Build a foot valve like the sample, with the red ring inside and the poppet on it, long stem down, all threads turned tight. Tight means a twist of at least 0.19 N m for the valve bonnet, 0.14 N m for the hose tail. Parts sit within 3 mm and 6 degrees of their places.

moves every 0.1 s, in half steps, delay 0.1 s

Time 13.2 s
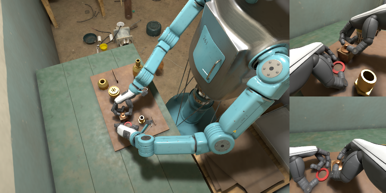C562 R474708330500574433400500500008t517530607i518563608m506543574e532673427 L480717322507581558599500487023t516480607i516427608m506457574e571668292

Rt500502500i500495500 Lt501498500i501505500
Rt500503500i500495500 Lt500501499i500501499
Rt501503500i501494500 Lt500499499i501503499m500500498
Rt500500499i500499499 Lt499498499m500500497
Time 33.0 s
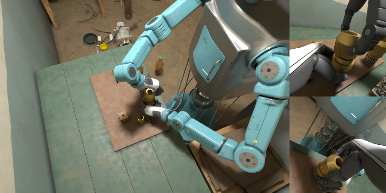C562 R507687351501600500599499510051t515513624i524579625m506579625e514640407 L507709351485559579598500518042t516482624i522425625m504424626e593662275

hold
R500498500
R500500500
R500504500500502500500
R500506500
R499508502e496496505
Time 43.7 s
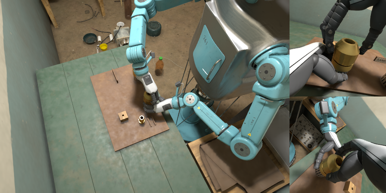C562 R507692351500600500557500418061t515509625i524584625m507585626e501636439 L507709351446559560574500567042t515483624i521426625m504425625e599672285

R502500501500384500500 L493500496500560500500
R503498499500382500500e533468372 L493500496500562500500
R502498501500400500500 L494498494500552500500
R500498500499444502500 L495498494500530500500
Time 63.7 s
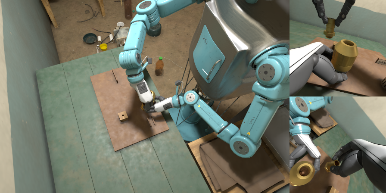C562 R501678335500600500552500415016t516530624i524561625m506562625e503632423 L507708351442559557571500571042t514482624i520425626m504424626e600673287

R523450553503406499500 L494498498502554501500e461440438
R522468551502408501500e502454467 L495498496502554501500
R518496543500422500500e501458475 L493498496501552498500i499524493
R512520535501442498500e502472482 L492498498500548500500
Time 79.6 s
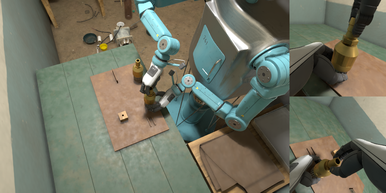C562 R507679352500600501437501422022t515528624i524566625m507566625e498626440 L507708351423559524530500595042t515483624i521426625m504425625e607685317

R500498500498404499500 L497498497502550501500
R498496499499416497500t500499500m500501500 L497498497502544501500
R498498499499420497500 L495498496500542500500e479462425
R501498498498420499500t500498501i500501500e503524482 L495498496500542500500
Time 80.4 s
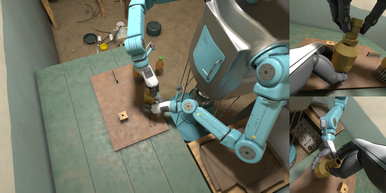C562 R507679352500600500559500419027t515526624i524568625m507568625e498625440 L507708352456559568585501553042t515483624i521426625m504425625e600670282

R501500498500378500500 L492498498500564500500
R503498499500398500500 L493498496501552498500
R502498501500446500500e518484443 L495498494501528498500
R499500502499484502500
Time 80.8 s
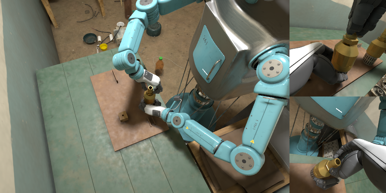C562 R507679352501600500599499486029t515525624i524569625m507569625e503626418 L507708352488558580599501514042t515483624i521426625m504425625e585655271

hold
hold
hold
Rt500501500i500499500m499499500
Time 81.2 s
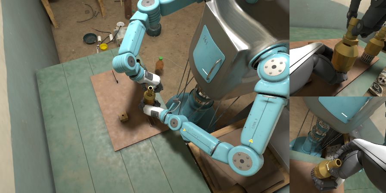C562 R507679352501600499600499494029t515525624i524569625m507569625e504624416 L507708351492559581600501510042t515483624i521426625m504425625e583652270

Rt500507500i500494500m499493500 L500498500500498500500
Rt500506501i500494501m500495501
R500500500502502501500t501504500i500499500m500499500 L500498500500498500500
Rt501509498i499498499m500498499
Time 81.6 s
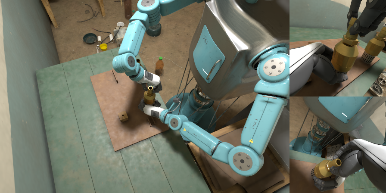C562 R507679352500600500600500493020t515529625i524564626m506564625e504624416 L507708351491559580599501511042t515483624i521426625m504425625e584653270

R502502501500510500500t502514495i499495498m500495497 L502498501500494500500
R502502501500550500500 L503498503500474500500e543538517
R500502500500594500500t502514496i499492498m500493498 L507498504501450498500
R499500502500616500500i499493498 L509498505503438499500e586582560
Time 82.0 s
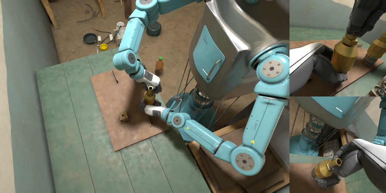C562 R507679352500600501595501469018t515531624i523564625m507564624e502625420 L507708351481559578597501523042t514483624i521426625m504425625e587656271

R502500501498618499500 L510500503502436501500e576578574
R502500501498606499500 L508498502500444500500
R503500499498590499500 L508498502500450500500
R501500498499582497500 L505498504500454500500
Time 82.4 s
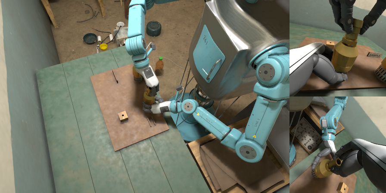C562 R507679352499600500545501411017t515532624i524563625m507564625e497624441 L507708351451559564580500561042t514483624i521426625m504425625e602671285

R500500500501582498500 L505498504502456501500
R502502501501582498500e501500511 L507498504502458501500
R500502500500584500500 L507498504500456500500e515532580
R498500499500594500500 L505498506500450500500t507461487m501514496e507530592
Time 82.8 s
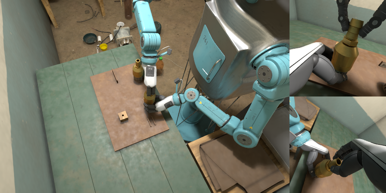C562 R507679352500600501488501401017t515532624i524563625m507564625e497620447 L507708351433558546557500582042t514483624i521426625m504425625e608680301

R498500499500604500500 L505498506500444500500
R498502499499614502500 L505498506500440500500
R498500499499616502500 L505498506500440500500
R498500499499582502500 L503498503500458500500
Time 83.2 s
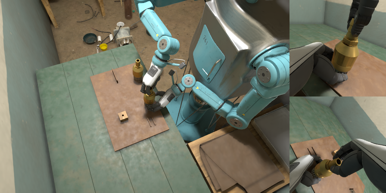C562 R507679352500600500423500436017t515532624i524563625m507564625e498627439 L507708351420558516520500598042t515483624i521426625m504425625e609685322

R498500499500538500500 L502498501500482500500
hold
hold
Rt502512497i499495499m499494498
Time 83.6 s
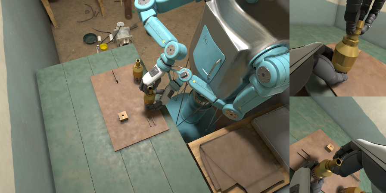C562 R507679352500600500409500459017t515531624i524563625m507564625e501631430 L507708351419559505506500600042t515483624i521426625m504425625e606686333

R500500500502498501500t501505499i500498500m500498499
Rt500499500i500501500m500501500
R500502500500492500500 L503498499500506500500
R500504500500458500500t500499500i500502500m500502500e489486536 L501498496500528500500e510500442
R500508500500422500500t500499500i500502500m500503500 L498498493500550500500
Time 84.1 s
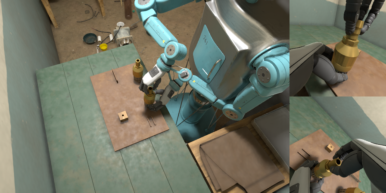C562 R507679352500600500410500457021t515529624i524565625m507564625e501631431 L507708351419559506507500600042t515483624i521426625m504425625e607686332

R500508500500404500500t500496500i500505500m500505500e485470575 L498498493502564501500
R500508500498400499500t500490500i500508500m500508500 L495496494502564501500
R500506500499400497500t500492500i500506500 L495496496502562501500e490464377
R502508501499402497500e493458523 L493498496499562502500
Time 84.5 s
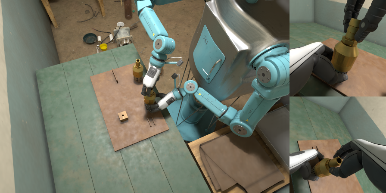C562 R507681352500600501452501412030t515525624i524570625m507570625e498625443 L507708351428559537545500589042t515483624i521426625m504425625e610683310

R500506500498410499500i500501500e494460505 L495498494499558502500
R499504497498418499500 L495498494502552501500
R499502497498422499500 L495498496503550499500
R501504498498418499500e507542471 L494498498501552498500
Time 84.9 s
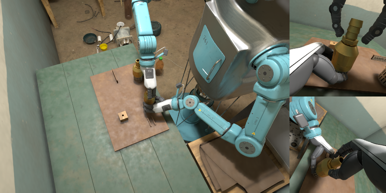C562 R507683352500600501515501401039t515520624i524573625m507574625e497619445 L507708351448558563578501563042t515483624i521426625m504425625e605674288

R502506501498414499500 L494498498500554500500
R502506501498406499500 L492498500500558500500
R500504500500408500500 L492498498500556500500
R503502499500440500500 L495498496501536498500
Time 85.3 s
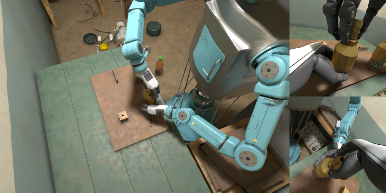C562 R507684352500600500570500428039t515520624i524573625m507574625e499627436 L507708352477559577596501528042t516483624i521426625m504425625e593661275

R502500501500476500500 L499496497501514498500
hold
hold
R501500498t500503500i500498500m500498500 L500498500
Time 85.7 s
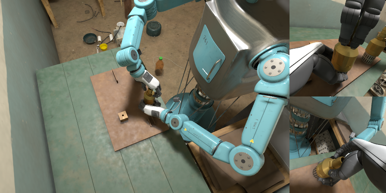C562 R507684352501600500586499450039t515520624i524573625m507574625e500628429 L507708351490559580599500513042t515483624i521426625m504425625e585654270

Rt500509500i500492500m500492500
R500500500500502500500t500511500i500489500m500489500 L500498500500498500500
Rt500503500i500499500m500499500
R500500500500502500500t501507498i499499499m500499499
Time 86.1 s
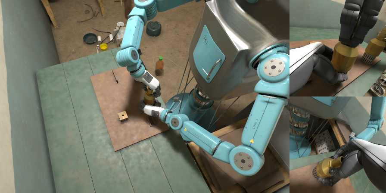C562 R507684352500600500586500449027t515525625i524567626m507568625e500628429 L507708351489559580599501513042t515483624i521426625m504425625e585654271

R500500500500504500500t501514496i499497498m499497498 L502498501502494501500
R500500500500516500500t502515496i499494499m499494498 L503498503502476501500e542540519
R502500501500530500500t502515496i499492498m499492497e493492529 L507498504500454500500
R502500501500538500500 L510498503501442498500e583580562
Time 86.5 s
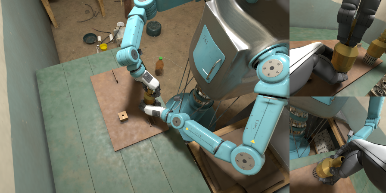C562 R507684352500600500583500445026t515527624i524568625m506569625e500628431 L506708351483559579598501520042t515483624i521426625m504425625e589658272

R500500500500540500500m500493498 L510498503501436498500e578578579
R500498500500540500500 L507498504500434500500e565574594
R500500500500540500500 L507498504502434501500e555566605
R500500500500540500500 L509498505502436501500e544558614
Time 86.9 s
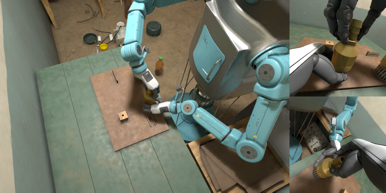C562 R507684352500600500565500424026t515527624i523567625m506568625e498626438 L507708351452559565580500560042t515483624i521426625m504425625e604673288

R500500500500540500500 L508498507500436500500e533548621
R500498500500540500500 L508498507500436500500e519538627
R500500500500540500500 L506498508500436500500e506528628
R500500500500540500500 L506498508500436500500e492518625
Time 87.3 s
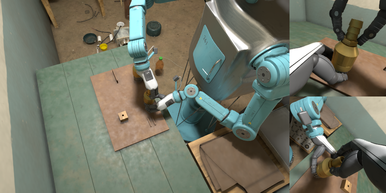C562 R507684352500600500540500408026t515527624i523567625m506568625e497623443 L507708351428558537546500589042t515483624i521426625m504425625e611684312

R500498500500538500500 L506498508500438500500e481508616
R500498500500526500500 L504496508500460500500e484500577
L503496503500484500500
hold
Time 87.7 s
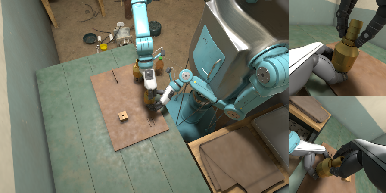C562 R507684352500600500516500401026t515527624i523567625m506568625e497619445 L507708351419559506507500600042t515483624i521426625m504425625e608686334

hold
R499500502500526500500
R501500503500550500500t502521493i499490497m500489496
R502500501500560500500t503524492i499488497m500488496
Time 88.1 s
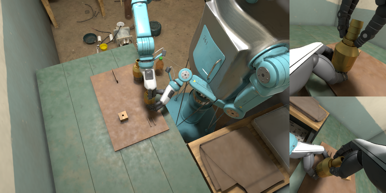C562 R507684352500600500509500400026t515527624i523567625m506568625e497619445 L508708351419559505506500600042t515483624i521426625m504425625e608686335

R500500500500562500500t503525492
R498500499500564500500m499487495
R498500499500564500500
R500500500500562500500
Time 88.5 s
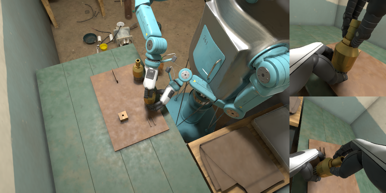C562 R507684352500600500465500406024t513528624i524566625m507568625e497623445 L508708351419559505506500600042t515483624i521426625m504425625e608686335

R502500501500562500500t505521493m500492497
R501500498500562500500t507522493m500491497
R501500498500562500500t509523492i497488496
R500500500500562500500e512516447
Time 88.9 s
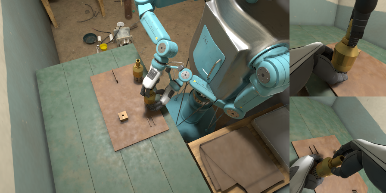C562 R507684352501600500428500431021t510530623i525566625m507565624e499629438 L508708351419559505507500600042t515483624i521426625m504425625e608686334

R500500500502562501500t511523492i497488496
R500500500502564501500
R500500500500560500500t513523492 Li499525492
R500500500500500500500 L502498501500500500500
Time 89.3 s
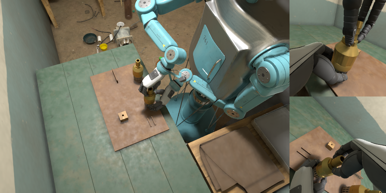C562 R507684352500600500405500468021t508530623i525566625m507565624e502633428 L508708351419559506507500600042t514482624i521426626m504424625e608686334

Rt518523492i497488496
hold
hold
Rt517524491i496486496m499491496
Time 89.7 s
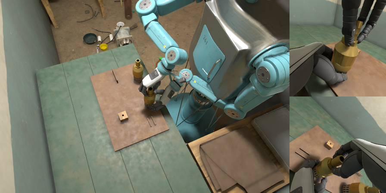C562 R507684352500600500405500468021t509530623i525567625m507565624e502634428 L508708351419559507508500600042t514482624i521425626m504424626e608686334

Rt514523492i497487496m499492497 Lt507463489i499525493m500514496
Rt508511497i498494498m499496498 L499500502t503482497i499512498m500507499
Rt499500500i501500500m501500500 Lt500501500i500499500m501500500
Rt500499500i500501500m501501500 Lm500499500
Rt501499500i500502500m501502500 Lt500501500i500499500m500499500
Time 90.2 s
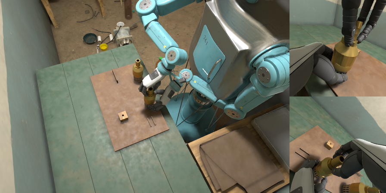C562 R507684352500600500405500468023t508528623i526567625m507565624e502634428 L508708351419558506508500600045t514484624i521424626m505423626e608686334

Rt502499500i500503500m500503500 L500500500t500501500i500499500m500498500
Rt502498500i500504500m500504500 Lt501503500i500497500m500497500
Rt505490500i500509500m500509500 Lt501509499i500491499m500491499
Rt507483500i499514500m500514501 Lt501512499i500487499m500488499
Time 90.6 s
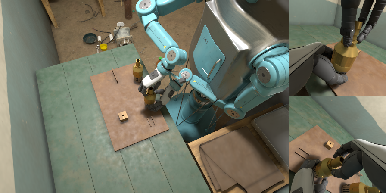C562 R507684352500600500405500468030t508525624i526571625m507569624e502634428 L507708351419558506507500600051t514486624i521421626m504420626e608686334

Rt508481500i499513500m499514501 Lt500509500i500491500m500492500
Rt503490500i499507500 Lm500497500
Rt501498500 Lt500501501
hold
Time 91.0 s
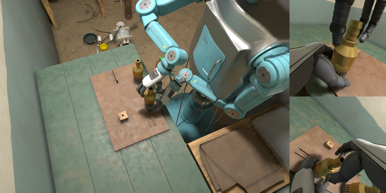C562 R507684352500600500405500468062t515508624i524585625m506584625e502634428 L507708351419558506507500600071t515497624i521410626m504410625e608686334

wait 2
R500492500 L503498499500506500500t500499500
R500482500 L506496495500514500500
R500468500 L510492488500530500500
R500454500e492472498 L515486479500546500500
